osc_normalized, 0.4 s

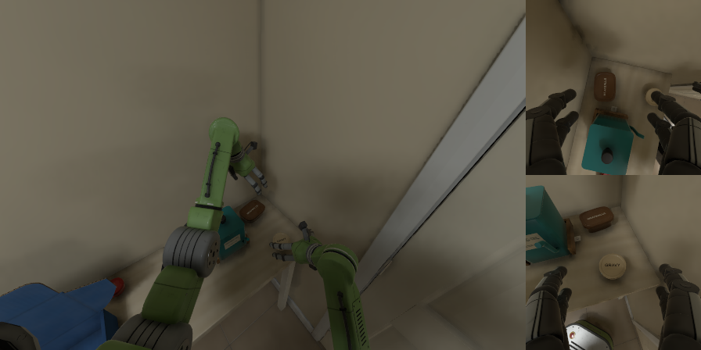R 494 -89 117, 64 30 -71, 42 -91 0, 126, tips 18 -74 147, 18 74 147, -18 74 147, -18 -74 147. L 660 74 262, 27 -22 -94, -63 -77 0, 107, tips 18 62 147, 18 -61 146, -18 -61 146, -18 62 147. Base. Camera 118 3 741, 77 3 -64, 4 -100 0

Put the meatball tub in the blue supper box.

[0.003, 0.000, -0.002, 0.000, 0.000, 0.000, -1.00, 0.000, 0.000, 0.000, 0.000, 0.000, 0.000, 0.000, 0.000, 0.000, 0.000, 0.000, 0.000, 0.147, 0.022, -0.500, 0.000, 0.000, 0.000, -0.69, 0.000, 0.000, 0.000, 0.000, 0.000, 0.000, 0.000, 0.000, 0.000, 0.000, 0.000, 0.000, 0.000, 0.000, 0.000]
